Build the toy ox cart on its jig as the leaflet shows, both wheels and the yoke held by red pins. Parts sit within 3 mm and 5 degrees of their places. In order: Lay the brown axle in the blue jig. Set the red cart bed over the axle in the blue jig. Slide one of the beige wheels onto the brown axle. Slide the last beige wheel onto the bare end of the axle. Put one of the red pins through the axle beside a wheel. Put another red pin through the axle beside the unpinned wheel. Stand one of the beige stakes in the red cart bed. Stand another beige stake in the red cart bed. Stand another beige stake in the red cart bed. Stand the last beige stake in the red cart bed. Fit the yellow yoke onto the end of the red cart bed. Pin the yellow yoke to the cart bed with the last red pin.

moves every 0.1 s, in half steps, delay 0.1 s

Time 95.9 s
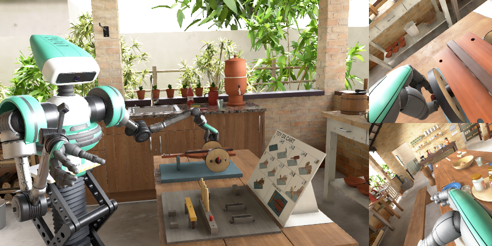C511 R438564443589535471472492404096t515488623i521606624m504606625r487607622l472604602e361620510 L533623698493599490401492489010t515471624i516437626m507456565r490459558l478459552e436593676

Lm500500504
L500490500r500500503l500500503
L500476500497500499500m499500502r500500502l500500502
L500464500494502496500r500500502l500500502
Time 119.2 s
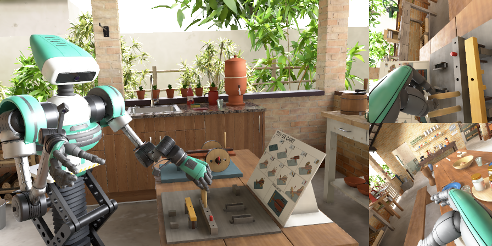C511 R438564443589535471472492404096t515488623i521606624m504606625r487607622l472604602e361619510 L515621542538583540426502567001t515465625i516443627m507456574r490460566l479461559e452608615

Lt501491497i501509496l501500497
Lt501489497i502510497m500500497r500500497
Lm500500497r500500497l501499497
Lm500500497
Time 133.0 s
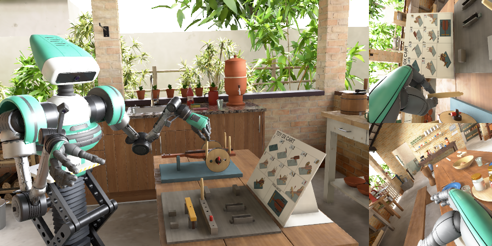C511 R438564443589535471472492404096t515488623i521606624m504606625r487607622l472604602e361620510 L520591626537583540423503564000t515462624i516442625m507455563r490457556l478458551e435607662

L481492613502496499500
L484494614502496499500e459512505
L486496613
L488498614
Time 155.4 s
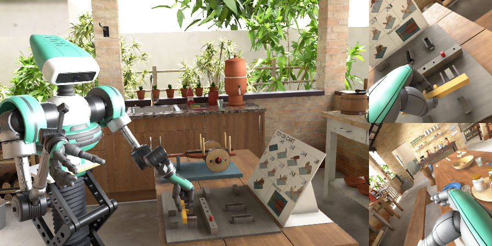C511 R438564443589535471472492404096t515488623i521606624m504606625r487607622l472604602e361619510 L494635531488599488402487487000t515464624i516441625m507456563r490458556l478459551e449610611

L508484499496500530500e525480487
L511484500496500532500e528476490
L512488502496498532500e526476489
L512490502498498531500e526476491
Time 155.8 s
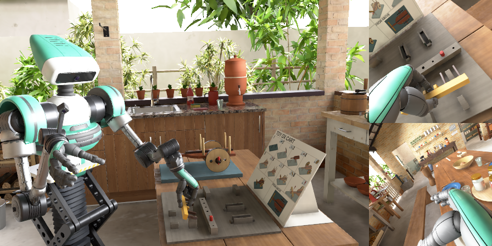C511 R438564443589535471472492404096t515488623i521606624m504606625r487607622l472604602e361620510 L495632531467593486407466487000t515464624i516441625m507456563r490458556l478459551e454606609

L512492503496498530500e525476492
L514496503496498530500e519480489
L514496503496498530500e519478488
L514500503498500531500e523474488
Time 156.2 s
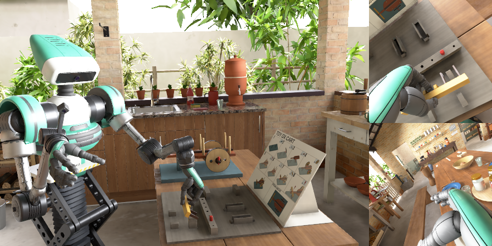C511 R438564443589535471472492404096t515488623i521606624m504606625r487607622l472604602e361620510 L497631531449584483417446488000t515464624i516441625m507456563r490458556l478459551e458601607

L517502504497500529500e524472490
L516502502496498530500e521470489
L514502503496498530500e522468490
L512500502497498523500e518474492
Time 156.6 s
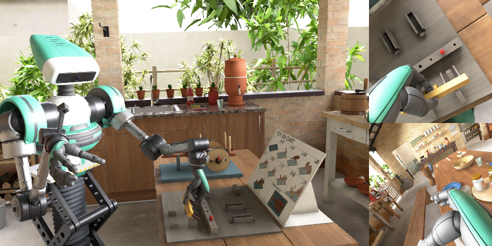C511 R438564443589535471472492404096t515488623i521606624m504606625r487607622l472604602e361619510 L499631531432571481430430489000t515464624i516441625m507456563r490458556l478459551e463595604

Le512486497
hold
hold
hold
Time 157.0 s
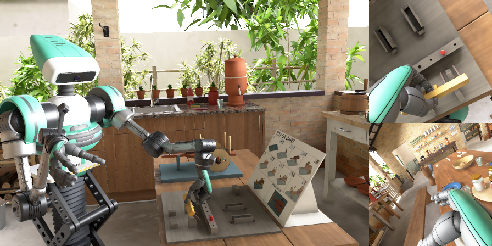C511 R438564443589535471472492404096t515488623i521606624m504606625r487607622l472604602e361620510 L500631531429567480433426489000t515464624i516441625m507456563r490458556l478459551e464593604

hold
hold
L501504502501500502500
L500510500503500501500
L500512500503500501500
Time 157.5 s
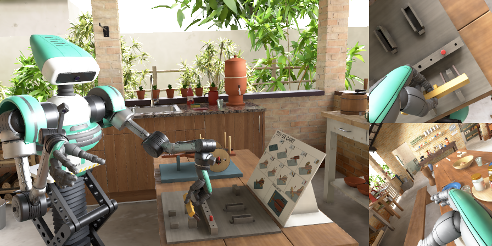C511 R438564443589535471472492404096t515488623i521606624m504606625r487607622l472604602e361620510 L500632531428567481434426488000t515464624i516441625m507456563r490458556l478459551e464593604

L499512498503500501500
L500510500
L498510501
L498506501
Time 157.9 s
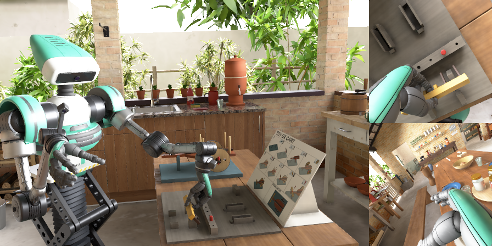C511 R438564443589535471472492404096t515488623i521606624m504606625r487607622l472604602e361620510 L500634531428567481434426487000t515464624i516441625m507456563r490458556l478459551e464593603

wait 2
Lt501491497i501508497m500499500
Lt500499500i500501500m500500499
Lt500501500i500499500m500501500
Lt500502500i500498500m500501500
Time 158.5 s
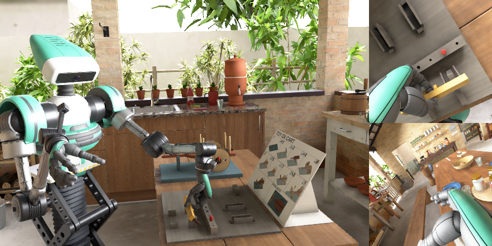C511 R438564443589535471472492404096t515488623i521606624m504606625r487607622l472604602e361620510 L500634531428567481434426487002t515465624i516440625m507456562r490458556l478459551e464593603

Lt500502500i500498500
L500500500t500502500i499497500
L500500500t500509500i499492500m500500504r500500503l500500502
Lt500514500i499487500r500501504l500501503
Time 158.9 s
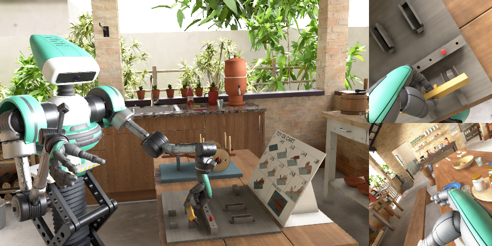C511 R438564443589535471472492404096t515488623i521606624m504606625r487607622l472604602e361620510 L500634531428567481434426487006t515467624i515437625m507457563r490458556l478459551e464593603

Lt500518500i500483500m500500508r500502508l501502506
Lt500515500i500485500
Li500492500m500500506l500500503
Lm500500504r500500502l500500502
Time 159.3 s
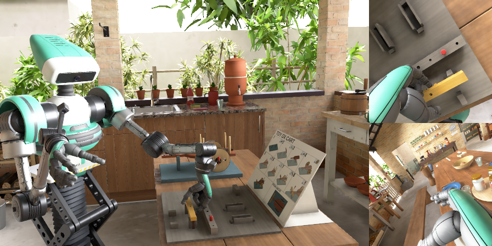C511 R438564443589535471472492404096t515488623i521606624m504606625r487607622l472604602e361620510 L500634531428567481434426487033t514486625i515419625m507457571r490460564l479461557e464593603

Lr500500502l500500502
Ll501501502
hold
hold
L502494504496500491500
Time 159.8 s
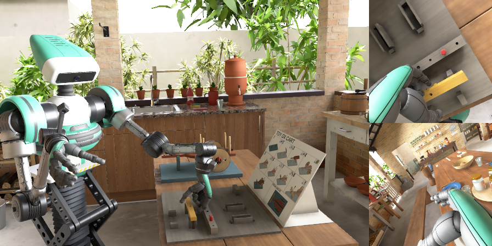C511 R438564443589535471472492404096t515488623i521606624m504606625r487607622l472604602e361620510 L500634531428567481434426487036t514488624i515418625m507457574r490460566l479461559e464593603

L503490507493498479500
L504486509490496472500
L503484512489494470500
L502484510488494468500
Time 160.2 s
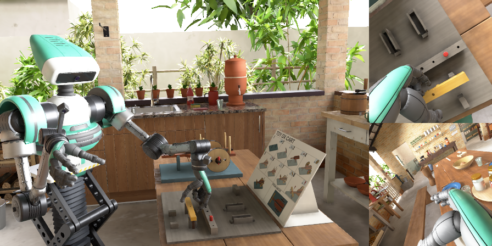C511 R438564443589535471472492404096t515488623i521606624m504606625r487607622l472604602e361620510 L501632533441577476423437490036t514488624i515418625m507457574r490460566l479461559e462598611

L498488510488494466500
L495490509488494466500
L493492509488494468500
L493494509488494468500
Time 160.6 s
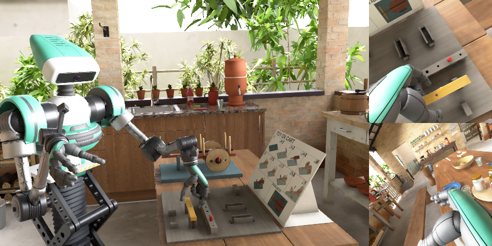C511 R438564443589535471472492404096t515488623i521606624m504606625r487607622l472604602e361620510 L501630534461586467411456490036t514488624i515418625m507457574r490460566l479461559e458604620

L491496508488494468500t500497500i500503500
L491496510489494465500t500492500i500508500
L491494510489494465500t500488500i500512500
L491494508488496466500t501496500i501504500
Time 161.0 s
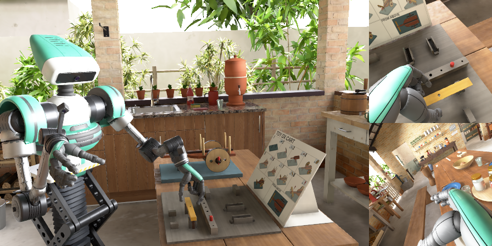C511 R438564443589535471472492404096t515488623i521606624m504606625r487607622l472604602e361620510 L501630536484590459403478489026t515482625i515425626m507457574r490460566l479461559e454607629

L491496508488496468500i500502500
L492496508489494470500t500498500i500503500
L492498506490494472500t500496499i500507499
L495498504t501489498i502513498m500500498r500500497l500499498
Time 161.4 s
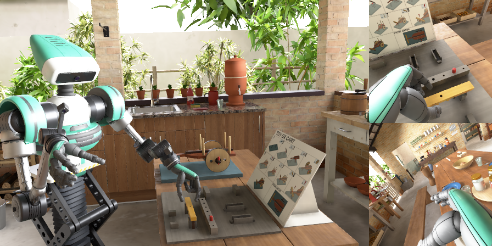C511 R438564443589535471472492404096t515488623i521606624m504606625r487607622l472604602e361620510 L500629537505588452401498486021t515479624i515429625m507457574r490460566l479461559e449610636

L499500503497500493500t500499500i500501500m499500500r499500500l500500501
Lt500495499i500504499m499500500r500500499l500499500
L499500498t499503501i499494501m500500502r500500502l500500501
hold
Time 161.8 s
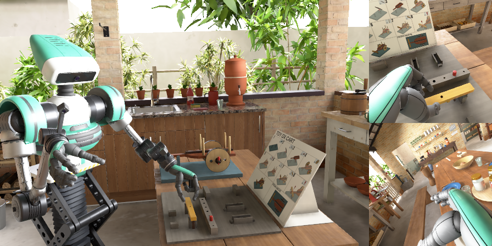C511 R438564443589535471472492404096t515488623i521606624m504606625r487607622l472604602e361620510 L500629537507587451401501486013t515474624i516434625m506457574r490460565l479460559e448610638

L498504501r500500501
L499516503498498501500i500499500e500498509
L499526503496498502500
L501528502
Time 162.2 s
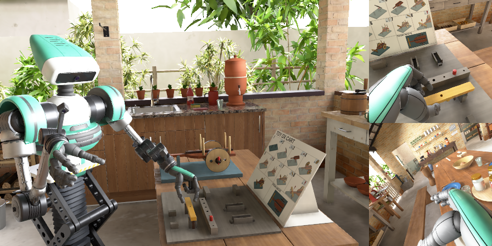C511 R438564443589535471472492404096t515488623i521606624m504606625r487607622l472604602e361619510 L499631537507586450401500485018t515476624i515431625m507457575r490460566l479461559e448610639

L501522502
L500514500
hold
L500502500
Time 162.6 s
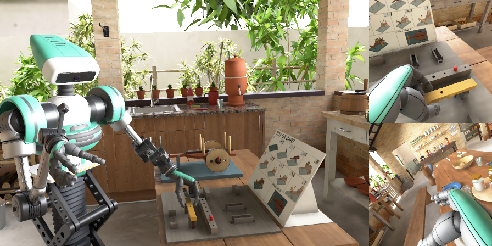C511 R438564443589535471472492404096t515488623i521606624m504606625r487607622l472604602e361620510 L500635537507586450401500485018t515476624i515431625m507457575r490460566l479461559e447610639

hold
Lt500495500i500504500
hold
Lt500495500
Lt500495500i500504500
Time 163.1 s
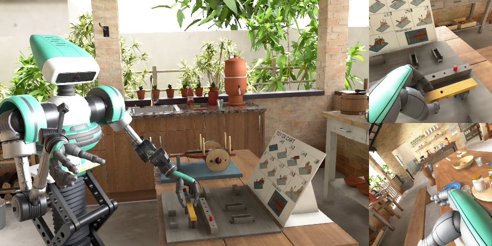C511 R438564443589535471472492404096t515488623i521606624m504606625r487607622l472604602e361620510 L500635538507586450401500485011t515472624i516434625m507457575r490460566l479461559e447610639

Lt500496500i500504500
Lt500496500i500504500
Lt500500499i500501500
Lt500495498i500505498m500500499r500500499
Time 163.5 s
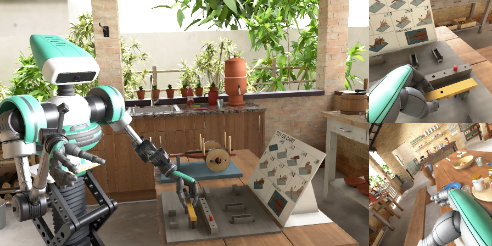C511 R438564443589535471472492404096t515488623i521606624m504606625r487607622l472604602e361620510 L500635538507586450401500485008t515469625i515436626m507457575r490460566l479461559e447610639

Lt501489497i501510497m500500497r500500497l500500498
Lt501485496i502513496
Lm500500497r500500497l501500497
Li502513496m500500497r500500497
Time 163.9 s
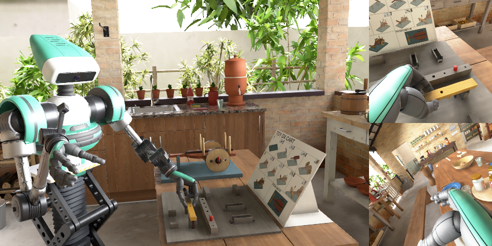C511 R438564443589535471472492404096t515488623i521606624m504606625r487607622l472604602e361620510 L500635538507586450401500485005t515467624i515437625m507457572r490460563l479460557e447610639

Lm500500497r500500497l501499498
Lm500500497r500500497l500500498
Lm500500497r500500497l500500498
L500496500
L500482500m500500497r500499497l500499498
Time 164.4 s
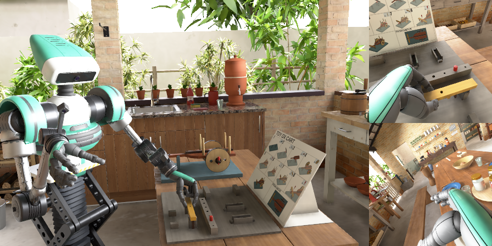C511 R438564443589535471472492404096t515488623i521606624m504606625r487607622l472604602e361620510 L500635538507586450401500485005t515467624i515438625m507457567r490460559l479460554e447610639

L500464500
L500452500m500500497l500499498
L501446502
L504436509m500499498r499499499l500499499
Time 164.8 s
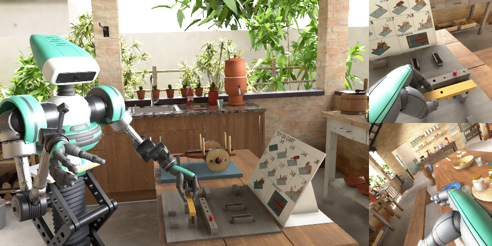C511 R438564443589535471472492404096t515488623i521606624m504606625r487607622l472604602e361620510 L500627538507586450401500485006t515467624i515438625m507456564r490459557l478459552e449609638

L510422522e525480507
L518416547e526472526
L525414568r500498499e524468544
L526422585e515466559
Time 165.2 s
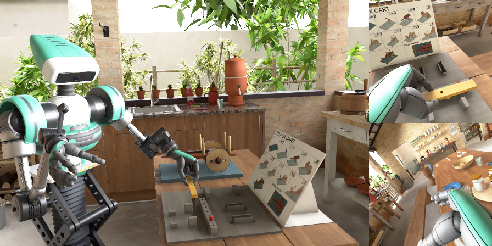C511 R438564443589535471472492404096t515488623i521606624m504606625r487607622l472604602e361619510 L503611546507586450401500485006t515467624i515438625m507456563r490458556l478458551e453605643

L525428594
L524438601
L522446606
L517454610
